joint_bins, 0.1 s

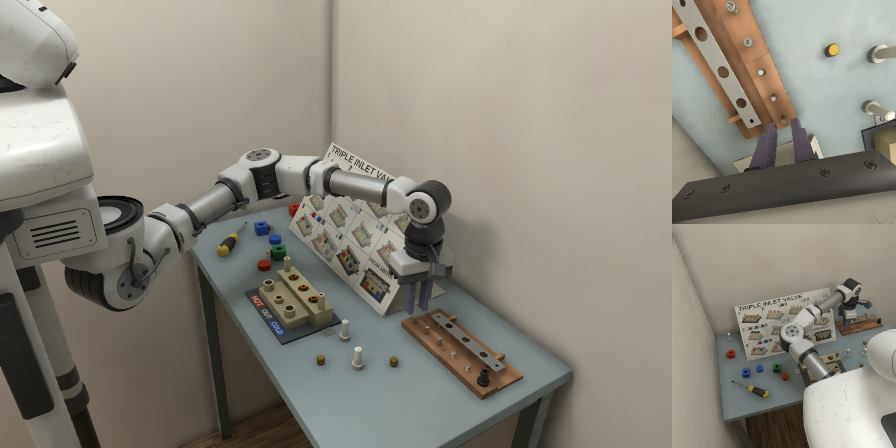R joints -29 98 87 94 81 93 34, 746 -173 58, -1 0 -100, -98 18 1, 21. Torso joints 545. Base. Camera 208 -750 646, 46 75 -47, 86 -51 1

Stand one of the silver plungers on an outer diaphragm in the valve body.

128 128 128 128 128 128 128 48 128 128 128 128
